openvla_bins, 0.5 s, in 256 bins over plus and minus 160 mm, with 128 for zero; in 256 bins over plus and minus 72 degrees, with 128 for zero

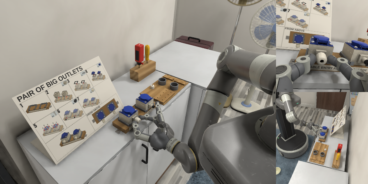R 8 134 886, -70 -42 58, 71 -50 50, 24, tips 0 -26 176, 30 116 164, 0 22 178, -30 119 162. Base. Camera 674, -1 -81 -58

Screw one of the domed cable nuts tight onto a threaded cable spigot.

128 127 128 175 147 86 11 128 131 128 128 131 125 128 123 128 128 130 126 128 128 128
